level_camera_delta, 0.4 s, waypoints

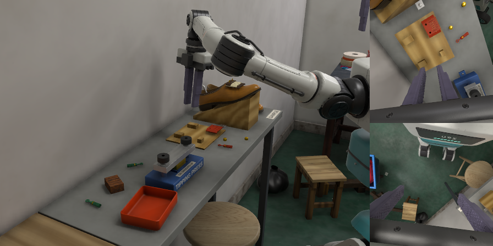R 632 206 1267, 0 100 0, -99 0 -12, 128. L 19 433 1195, -9 99 -7, 65 0 -76, 27. Base. Camera 570, 0 39 92, 100 0 0

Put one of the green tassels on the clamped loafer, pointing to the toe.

R500500500500500500500 L401537389494527508500 B500500500
